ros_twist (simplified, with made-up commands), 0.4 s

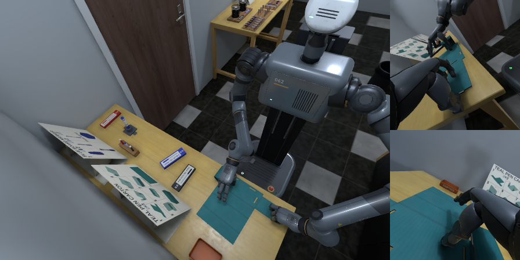R 494 -76 38, 37 19 -91, 93 -5 37, 96, tips 17 -9 122, 29 105 124, 6 107 125, -13 40 67. L 466 172 6, 1 -20 -98, -2 98 -20, 26, tips 17 -17 108, 27 -76 109, 6 -44 75, -13 -40 67. Base. Camera 791 52 1021, -43 -40 -81, -57 82 -10

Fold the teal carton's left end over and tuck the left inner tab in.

right_twist: {linear: {x: -0.001, y: 0.002, z: 0.000}, angular: {x: 0.00, y: 0.00, z: 0.00}}
right_gripper: {position: 0.096}
right_thumb: {thumb_x: 0.000, thumb_y: 0.000, thumb_z: 0.000}
right_index: {index_x: 0.000, index_y: 0.000, index_z: 0.000}
right_middle: {middle_x: 0.000, middle_y: 0.000, middle_z: 0.000}
right_ring: {ring_x: 0.000, ring_y: 0.000, ring_z: 0.000}
left_twist: {linear: {x: -0.001, y: -0.007, z: 0.045}, angular: {x: 0.00, y: 0.00, z: 0.00}}
left_gripper: {position: 0.011}
left_thumb: {thumb_x: 0.000, thumb_y: 0.000, thumb_z: 0.000}
left_index: {index_x: 0.000, index_y: 0.000, index_z: 0.000}
left_middle: {middle_x: 0.000, middle_y: 0.000, middle_z: 0.000}
left_ring: {ring_x: 0.000, ring_y: 0.000, ring_z: 0.000}
cmd_vel: {linear: {x: 0.000, y: 0.000}, angular: {z: 0.000}}
